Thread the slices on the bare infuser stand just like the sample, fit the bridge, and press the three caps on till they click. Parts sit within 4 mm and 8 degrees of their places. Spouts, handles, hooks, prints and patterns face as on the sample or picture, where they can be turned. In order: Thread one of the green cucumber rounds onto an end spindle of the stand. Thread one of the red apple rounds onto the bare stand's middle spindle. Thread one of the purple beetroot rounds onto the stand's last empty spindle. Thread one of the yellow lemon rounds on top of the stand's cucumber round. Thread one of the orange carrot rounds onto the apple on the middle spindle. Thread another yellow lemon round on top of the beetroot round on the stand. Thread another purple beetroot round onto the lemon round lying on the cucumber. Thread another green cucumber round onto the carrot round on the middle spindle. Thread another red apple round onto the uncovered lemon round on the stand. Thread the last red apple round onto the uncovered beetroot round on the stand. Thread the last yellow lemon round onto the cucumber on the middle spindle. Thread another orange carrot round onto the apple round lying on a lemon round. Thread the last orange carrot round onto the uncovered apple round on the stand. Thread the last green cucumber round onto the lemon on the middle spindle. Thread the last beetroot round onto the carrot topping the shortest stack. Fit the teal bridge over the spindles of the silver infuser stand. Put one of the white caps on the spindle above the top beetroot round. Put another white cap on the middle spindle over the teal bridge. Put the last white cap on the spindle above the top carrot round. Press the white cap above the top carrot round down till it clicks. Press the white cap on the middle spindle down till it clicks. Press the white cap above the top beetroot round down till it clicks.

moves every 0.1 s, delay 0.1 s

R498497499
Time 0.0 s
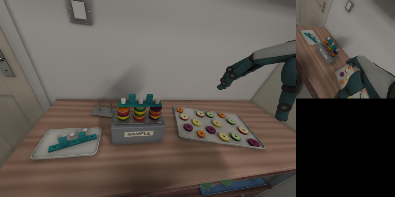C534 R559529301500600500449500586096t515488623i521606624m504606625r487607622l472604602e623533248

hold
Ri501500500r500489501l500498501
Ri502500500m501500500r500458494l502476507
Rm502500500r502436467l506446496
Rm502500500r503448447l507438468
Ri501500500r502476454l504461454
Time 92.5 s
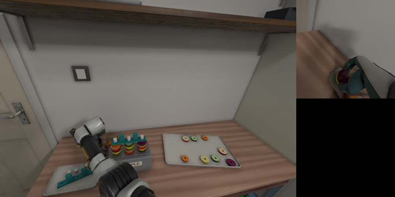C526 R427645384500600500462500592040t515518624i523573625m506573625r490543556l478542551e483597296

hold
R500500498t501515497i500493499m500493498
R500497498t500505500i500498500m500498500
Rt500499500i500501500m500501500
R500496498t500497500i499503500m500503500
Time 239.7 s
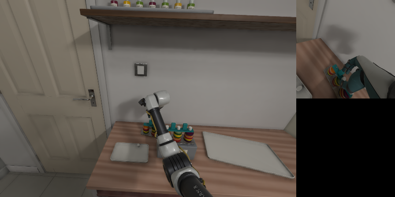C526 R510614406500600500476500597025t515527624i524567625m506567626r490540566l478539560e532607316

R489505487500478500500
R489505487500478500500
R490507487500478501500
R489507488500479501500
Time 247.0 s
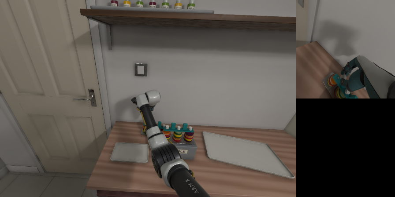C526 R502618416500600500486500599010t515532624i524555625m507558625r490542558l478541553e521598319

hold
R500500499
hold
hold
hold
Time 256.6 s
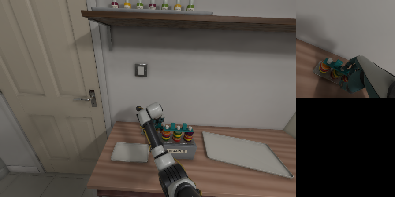C526 R517628407500600505532495595015t515525624i521577626m505534596r490540566l478539559e529615311

R499502499i501510500
R500496499i501511499
R500493499i501512499
Ri500508499
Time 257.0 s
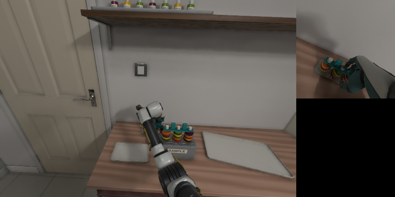C526 R517628405500600502531498595018t515525624i522583625m505534596r490540566l478539559e528613311

R499494497i499497500
Ri499492501
Ri499491501
hold
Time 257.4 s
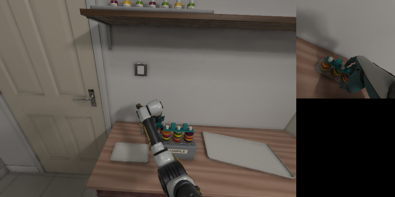C526 R517627405500600500531500595021t515525624i521588625m505534596r490540566l478539559e528613311

hold
R501499504
R502501508
R502505507
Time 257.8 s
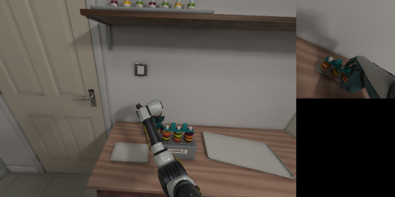C526 R517627405500600500531500595017t515525624i521581626m505534596r490540566l478539559e527612311

R501510502
R500514498
R499519497i501502500
R499520497i502503501
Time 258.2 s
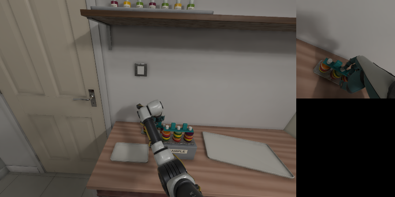C526 R518628408500600501531499595016t515525624i520579625m505534596r490540566l478539559e528612312

R499519497i502505501
Ri502504502
Ri502503502
Ri501502502
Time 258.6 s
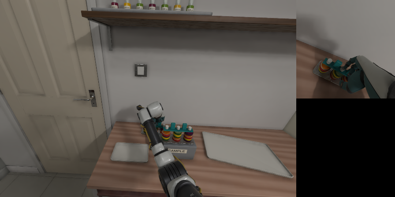C526 R518628409500600505532496595016t515526624i521579625m505534596r490540566l478539559e528613313

R498516498i500503501
R498511498i499505501
R498502498i499507501
R499489499i499508501
R503478498496502500500i499509500
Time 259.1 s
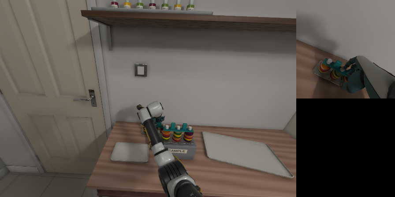C526 R518628409500600503531497595016t515526624i521579626m505534596r490540566l478539559e528612313

R509469496498505500500i500503499
R518472492500508500500i501496499
R529483491500512500500i501494500
R532493491500513500500
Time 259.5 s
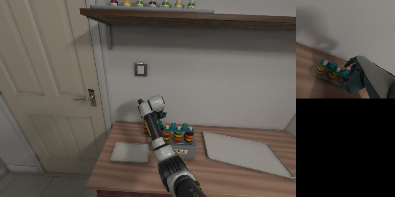C526 R520621407500600500535500594020t515526624i520586626m505534596r490540566l478539559e528609314

R526499491500512500500
R514501492500507499500i500499500
R505500494
hold
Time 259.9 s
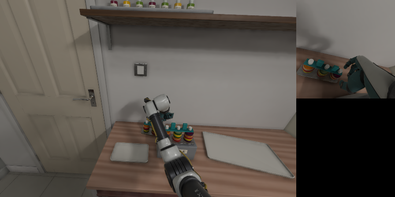C526 R530619404499600501549500587017t515525624i521581626m505534596r490540566l478539559e534610314

hold
hold
hold
hold
R500509499
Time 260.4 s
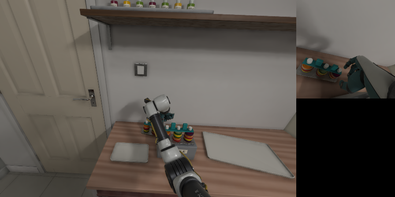C526 R531619403500600500550499587017t515525624i521581626m505534596r490540566l478539559e534610313

R500518498
R500522498
R500516498500501501500
R499513499
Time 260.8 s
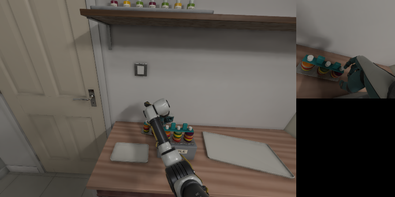C526 R531625403500600500550500587017t515525624i521581626m505534596r490540566l478539559e535613312

R499512498500500500500
R499515497
R499520497
R499521497
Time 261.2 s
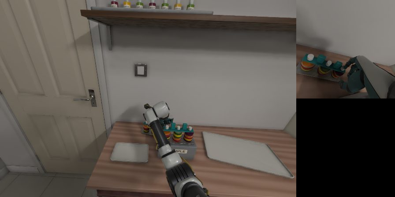C526 R531628404500600503550497586017t515525624i521580625m505534596r490540566l478539559e536615311

hold
Ri500499501
Ri500498502
Ri500496502
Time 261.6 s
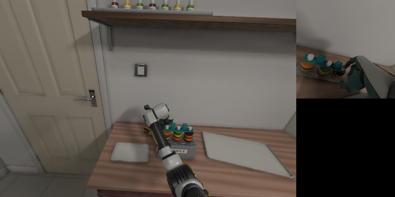C526 R531628405501600506550495586017t515525624i521581625m505534596r490540566l478539559e536616311

R499515497i500496502
R499511498
R499501498i500497500
R500487499i500498499
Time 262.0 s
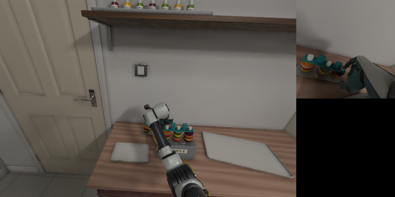C526 R532628405501600505550495586016t515525624i521579627m505534596r490540566l478539559e536616311

R496472499i500501499
R490456498i500502498
R479452492i500502499
R468454485i500501500
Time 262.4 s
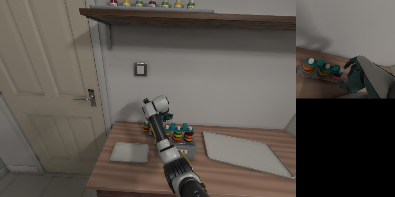C526 R529618403500600500550500586016t515526624i521580625m505534596r490540566l478539559e533611313

R462460482
R462463481
R470470483
R479477487
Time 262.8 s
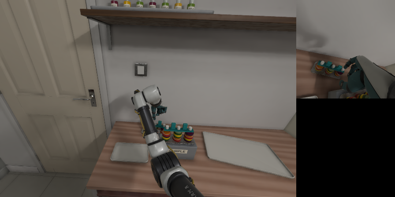C526 R516603397500600500550500586017t515526624i521580625m505534596r490540566l478539559e521605315

R489486491
R495493495
hold
hold
